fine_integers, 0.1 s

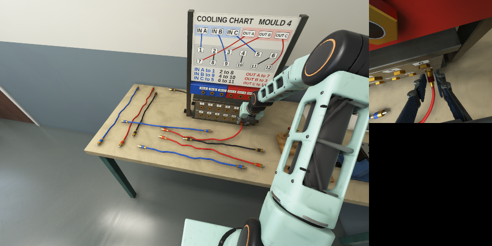R 654 -68 62, 42 0 -91, -1 -100 0, 25. Base. Head 10 47. Camera -1 149 695, 67 12 -73, 18 -98 0
65366,-6823,6170,-30656,130,-6833,2519,0,0,0,1786,8182

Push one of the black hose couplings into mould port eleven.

64897,-6852,6522,-30677,127,-6766,2516,-12,2,0,1786,8182
